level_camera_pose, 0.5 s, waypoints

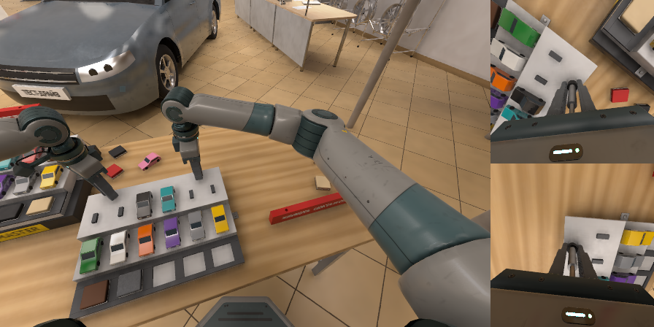R -161 512 416, 0 100 0, 23 0 -97, 25. L -429 513 332, 1 100 0, -88 1 48, 25. Base. Head 0 48. Camera 595, 0 75 67, 100 0 0
R460628354500600500523500403025 L393628333501600500412501548025 B500500500 E500500

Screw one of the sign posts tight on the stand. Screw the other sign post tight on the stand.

R460628354500600500522500403000 L393628333500600500407500536040 E499500
